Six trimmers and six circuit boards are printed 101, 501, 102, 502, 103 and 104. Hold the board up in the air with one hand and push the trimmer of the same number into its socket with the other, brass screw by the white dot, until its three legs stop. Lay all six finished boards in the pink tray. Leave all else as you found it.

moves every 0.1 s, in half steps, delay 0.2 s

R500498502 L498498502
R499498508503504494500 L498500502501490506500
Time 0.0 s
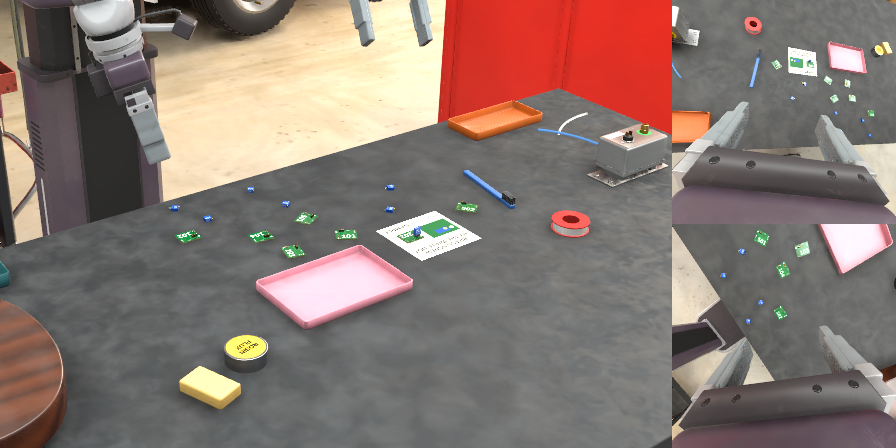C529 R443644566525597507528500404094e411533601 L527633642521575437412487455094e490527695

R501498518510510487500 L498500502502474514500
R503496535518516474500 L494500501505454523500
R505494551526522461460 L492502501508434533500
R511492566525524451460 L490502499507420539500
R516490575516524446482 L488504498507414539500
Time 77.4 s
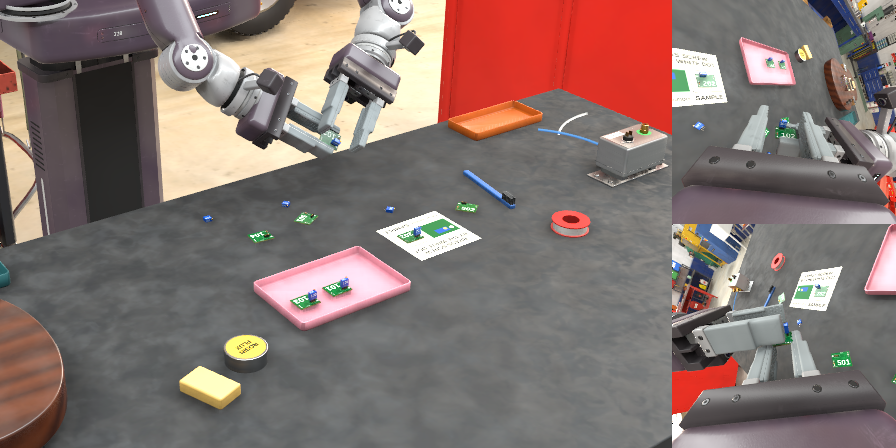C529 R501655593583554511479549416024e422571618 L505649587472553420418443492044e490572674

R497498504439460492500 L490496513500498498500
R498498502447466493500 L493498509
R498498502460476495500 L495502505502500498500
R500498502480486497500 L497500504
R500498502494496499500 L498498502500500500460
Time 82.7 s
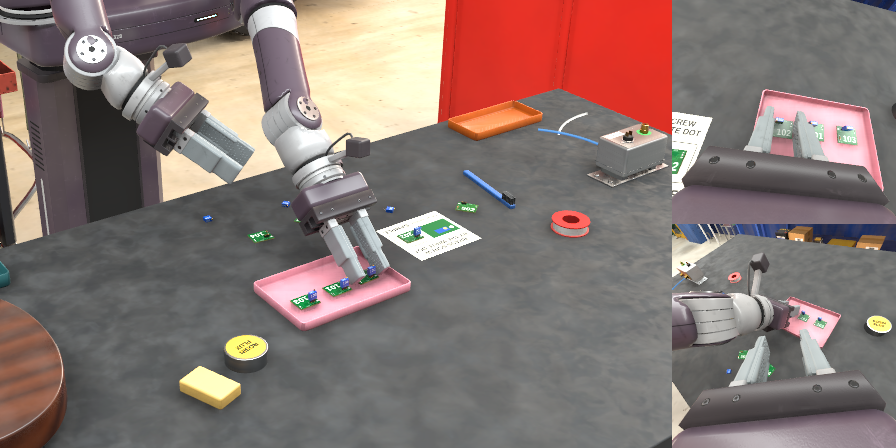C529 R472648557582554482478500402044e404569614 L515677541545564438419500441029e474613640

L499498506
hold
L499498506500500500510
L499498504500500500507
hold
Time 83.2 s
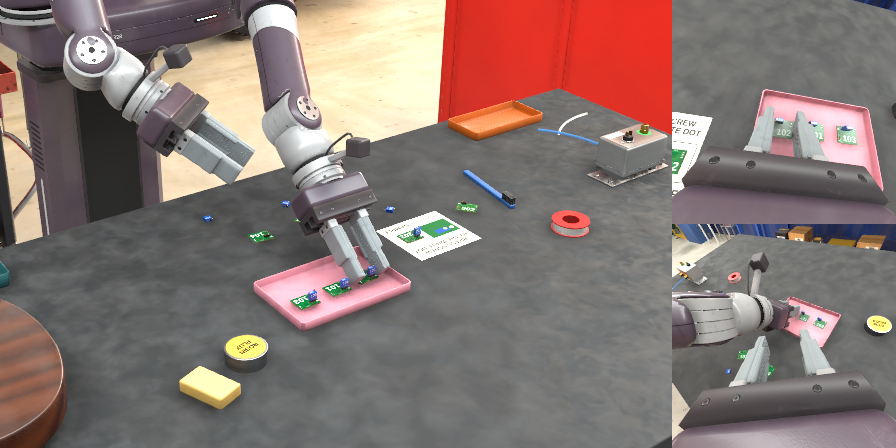C529 R472648557582554482478500402044e404569614 L515677541545564438419500441039e474612639

hold
hold
hold
L499488506
R502496502498500500500 L499476506
R502494502484490500500 L503470508500502502500
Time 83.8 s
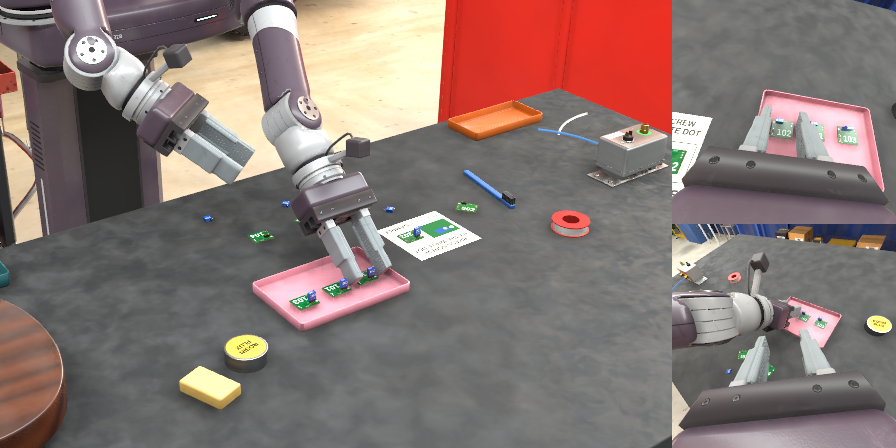C529 R473648557582554482478500402044e404569614 L515676541545564438419500441036e474612639

R501492504468478500500 L508468517502504500500
R501492506449464503500 L527466540506516499500
R501492504434452507500 L545470569510528501500
R503494506426444510500 L560484595514544500500
R503498508421438513500 L566498610516560498510
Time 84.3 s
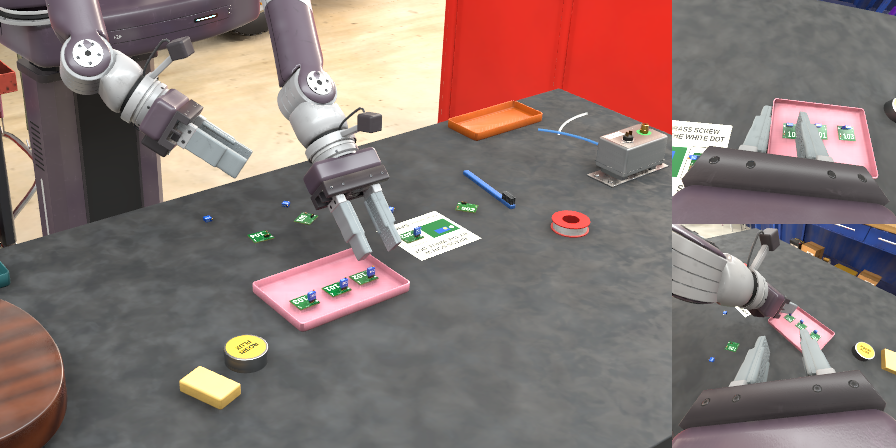C529 R473647557585550485505464407044e403572614 L521668548538566436413503451036e481592642

R501500506419440515500e501514492 L567504614514568500500
R497502504419444513500e503502492 L565506614508570503500e560482533
R496502501417454513500e504492501 L567506614497564508500
R496502499419464513500e503488510 L567506612488554512500
R498500500438478510500e503488510 L558514595484540512500
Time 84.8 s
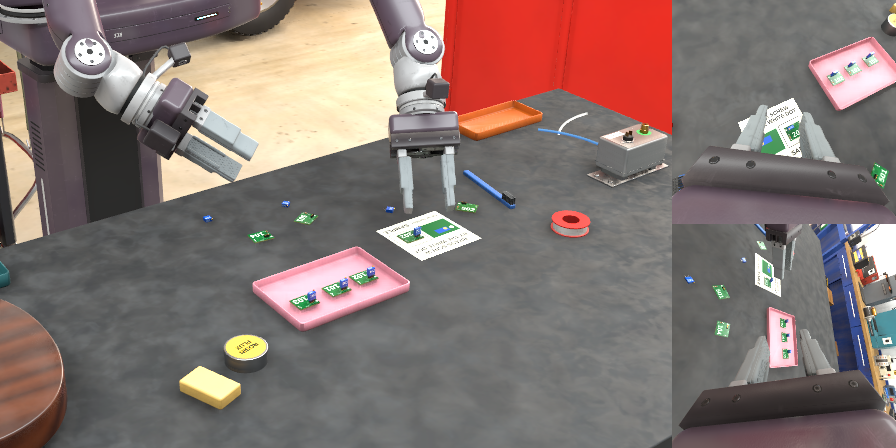C529 R473647557584554489551416481044e403574614 L542669580493570429401504514046e506584659

R498502500459490506500 L544526573484526512500
R498500500479496505500e503496508 L525526542489514509500
R498498500 L508520515
L499512504
hold
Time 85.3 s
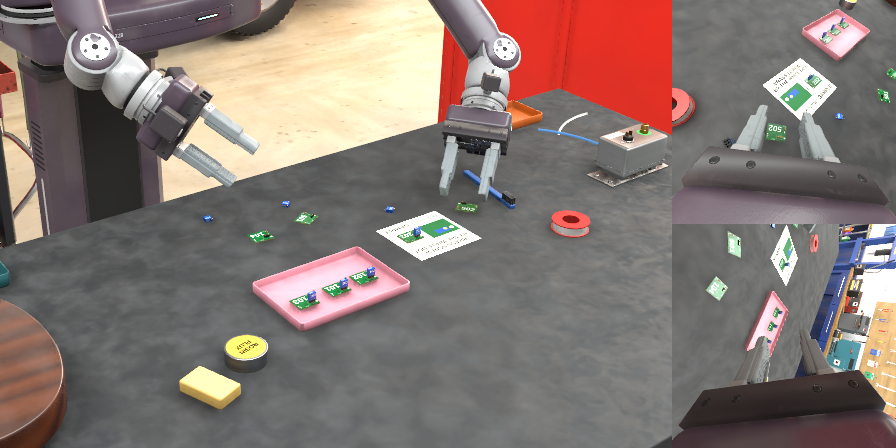C529 R473648557582555482557418508044e403572616 L550675593476562426405500530046e520597670

hold
hold
hold
hold
L498498500
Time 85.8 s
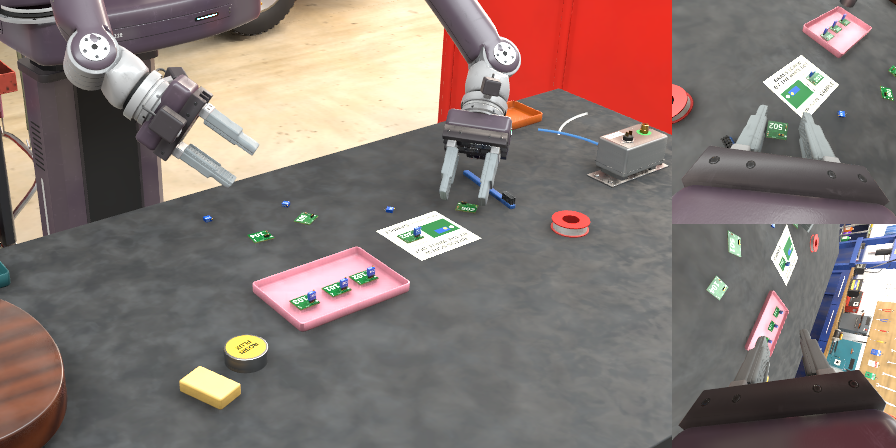C529 R473648557582555482556418507044e403572616 L550675593476562425405500530046e520598670

R496498499 L498498498
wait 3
L499496504
L503496505
L505496505
L505496507
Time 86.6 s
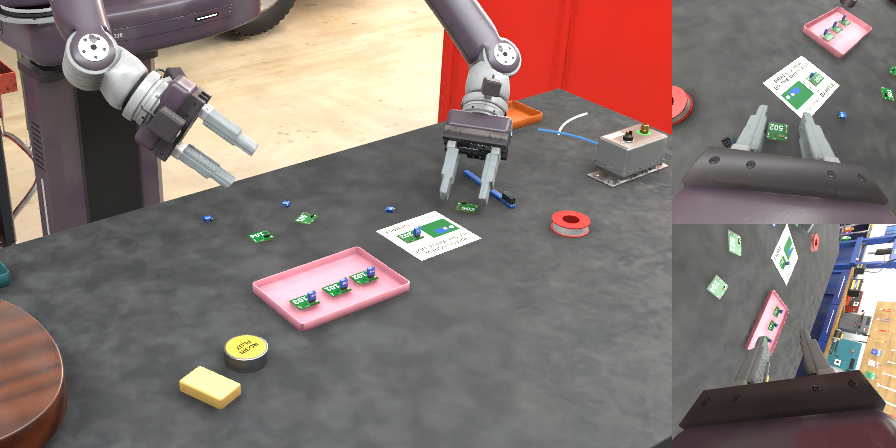C529 R473648557582555482556418507044e403572616 L550675593476562425405500530046e520598670

hold
hold
hold
L500506502
L500514502
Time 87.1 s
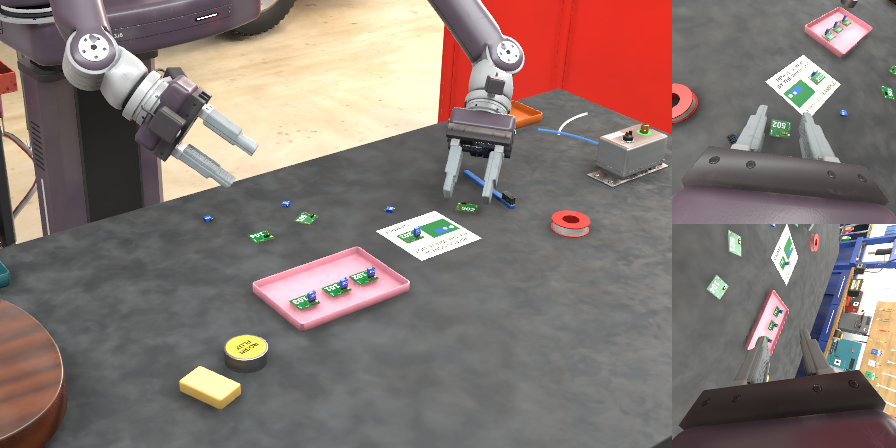C529 R473648557582555482556418507044e403572616 L552675594476562425405500530046e520598671

L500514502
L500508502
hold
L498500502
hold
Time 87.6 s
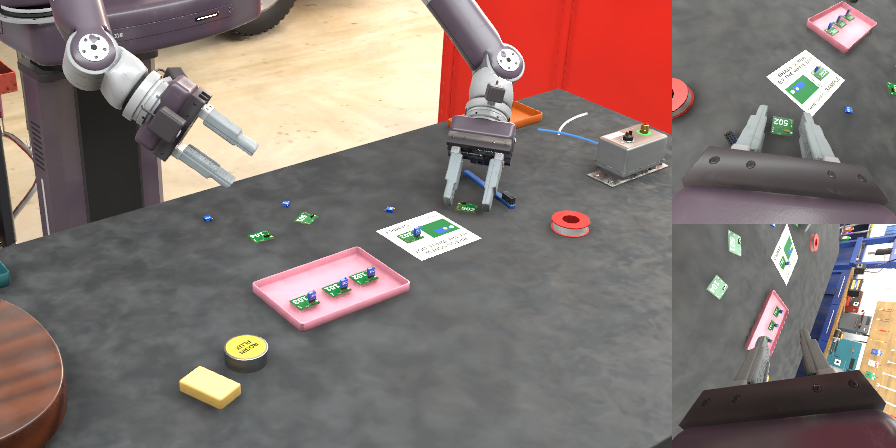C529 R472648557582555482556418507044e403572616 L552678594476562425405500530046e520602671

hold
L498498502
L498496502
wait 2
L498498502500500500460
L500498502500500500460
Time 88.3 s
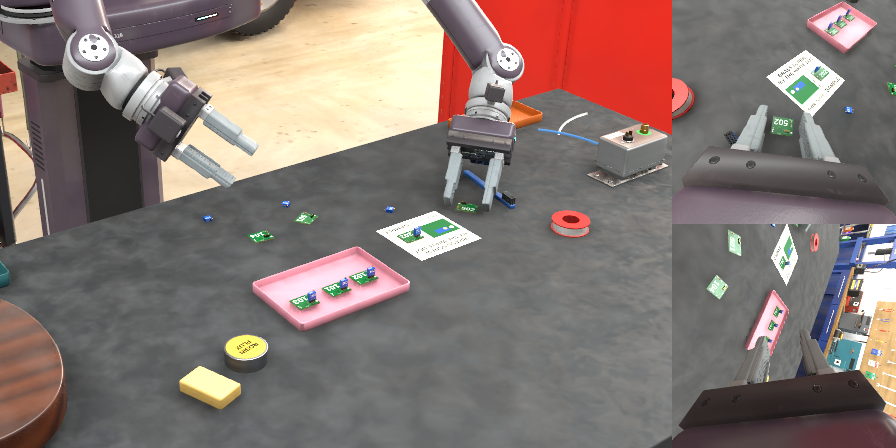C529 R473648557582555482556418507044e403572616 L552678594476562425405500530046e520601671

L500498502500500500462
hold
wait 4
L496484501498502498500
R500498502 L493470505497508490500
R505498511498498498500 L481458509492522469500
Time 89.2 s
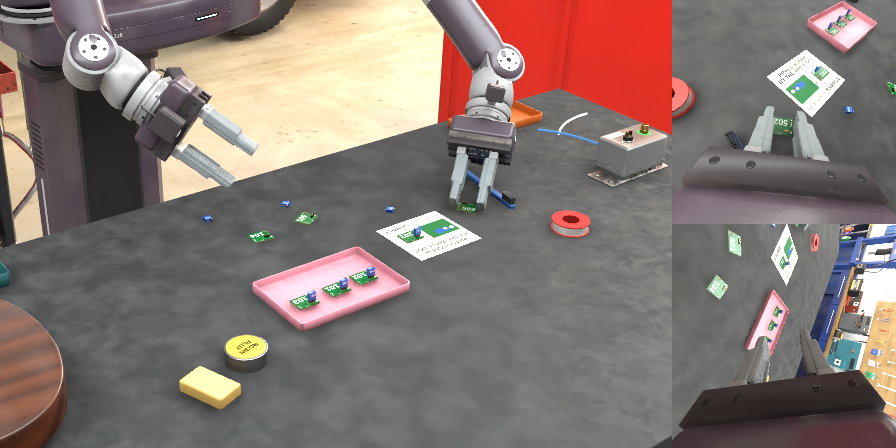C529 R473648557582555482556418507044e403572616 L552677594477562425405501530029e520600671

R513500522498494498500 L468450514487540446500
R530502545500486500500 L459456519485550431500
R550506565500480500500 L453466522486556427500
R562508579500476500500 L442474522486562427500
R565508588500472500500 L432476521484566429500
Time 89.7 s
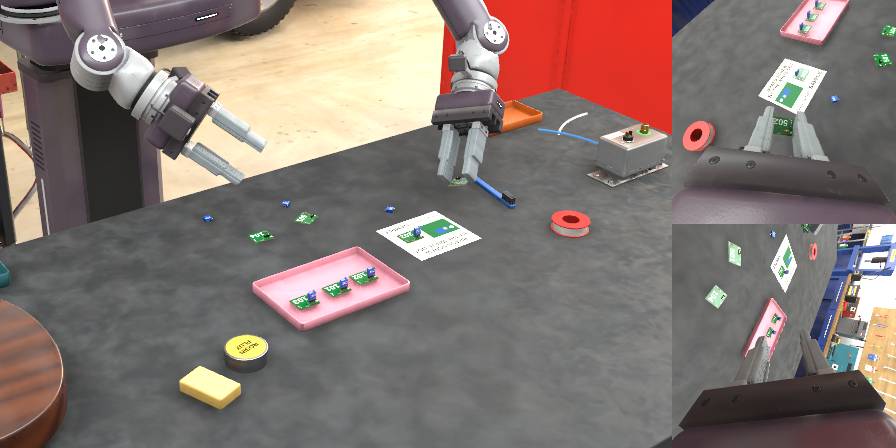C529 R480649566584554489555417513044e406573618 L544666598483564425435549557029e514582672

R566510590500472500500 L418476521479568432500
R563512585500474500500 L403476519477568436500
R550516574500482500500 L393478515472566438500
R537518556500490498500 L392480509468564437500
R521514535 L397482502469560433500
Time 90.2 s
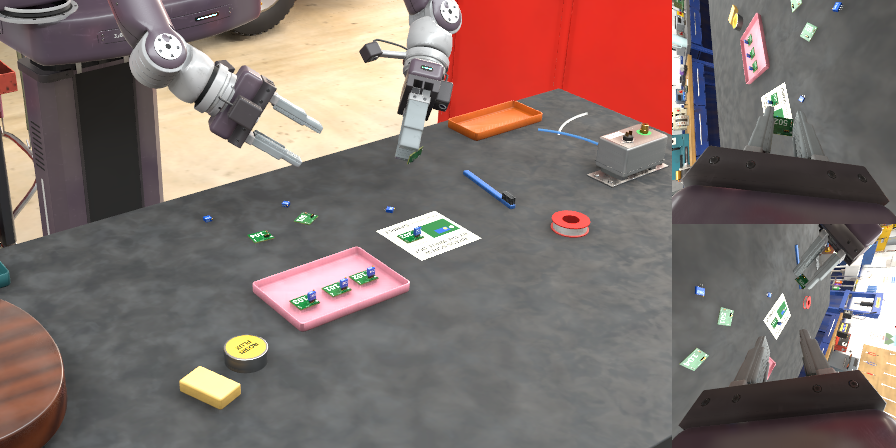C529 R498653588583555509551418525044e415575622 L521660603478561424519579558029e502571676

R509510519 L404484495469556431500
L422486479473548436500
R498498502500500500500 L446486464477536448500
L472490466488520470500
R500500500 L493494479
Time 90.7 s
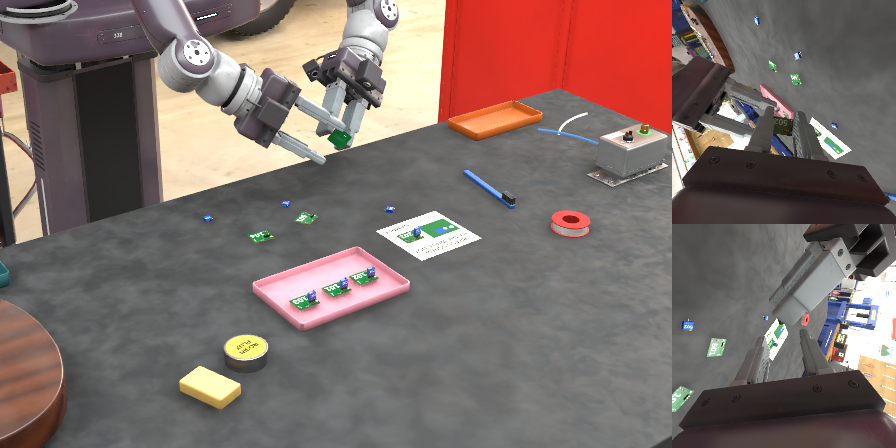C529 R501655593584554510550417526044e417577623 L498656599475554420581557514029e487569678

L501496490498502500500
Re509488491 Le517482478
hold
R498498502 Le508486485
Le508488489
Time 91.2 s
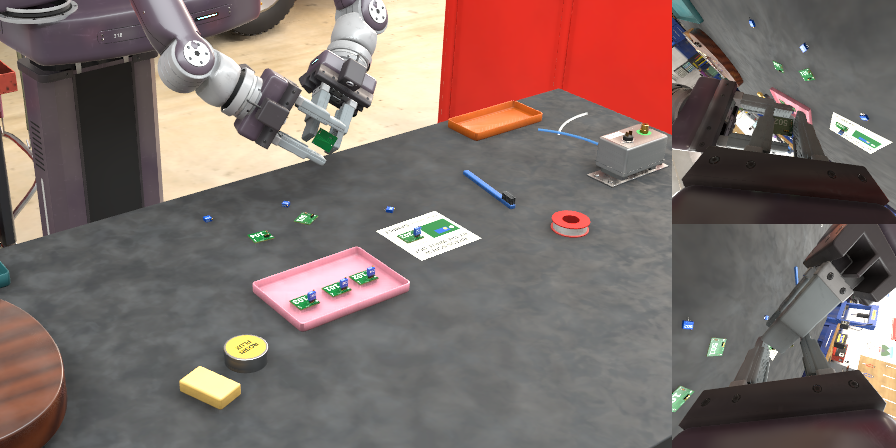C529 R501655593584554510550417526044e418576622 L498655596475554419583554510029e488569676

hold
hold
L499498504
hold
L499496506
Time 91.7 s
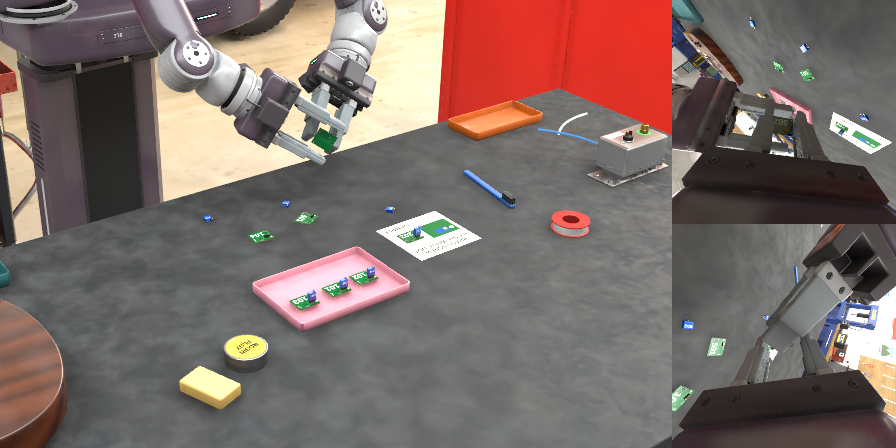C529 R501655593584554510550417526044e418576622 L498655596475554419583555510029e489568675

hold
L499498504
hold
hold
R498498502500500500460
R498498502500500500460
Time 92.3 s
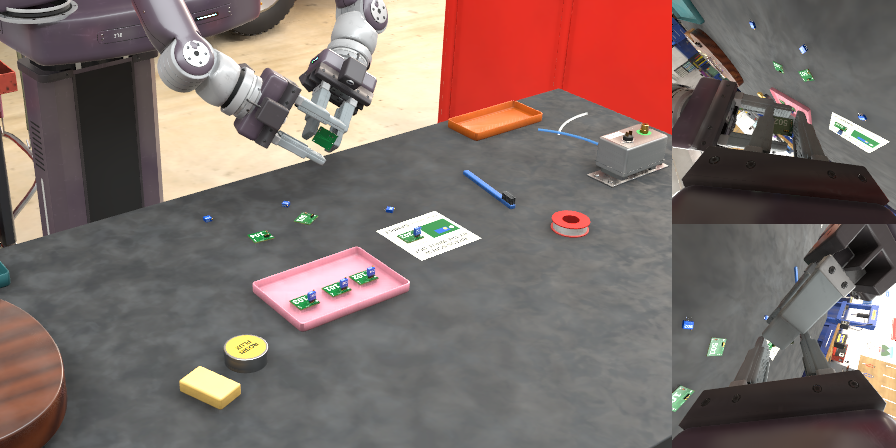C529 R501655593584554510550417526044e418576622 L498655597475554419583555510029e489568675

R500498502500500500467
hold
L498498502500500500515
hold
hold
hold
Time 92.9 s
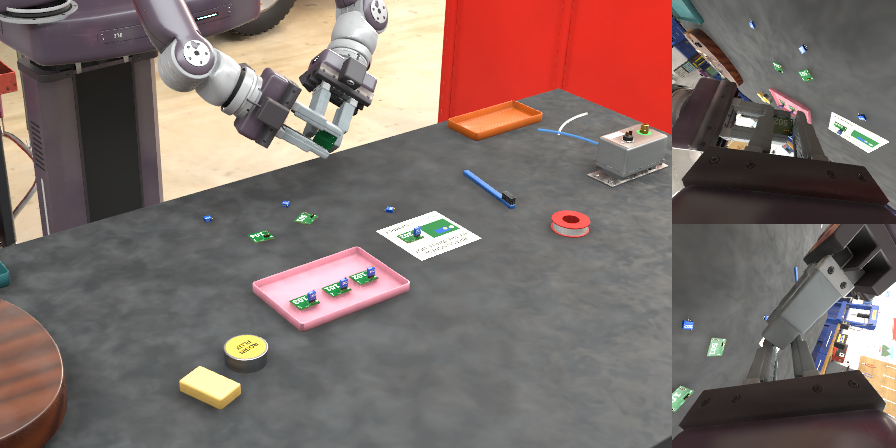C529 R501655593583554510550418526024e418576622 L498655597475554420583554510044e489568675

R498498502 L499498504
L496500514502498502500
R498498500502502500500 L489506525509496509500
R491496493512512498500 L480516526528486528500
R482494481529524498500 L475522519548474549500
R472492466547540494500 L475524503555464554500
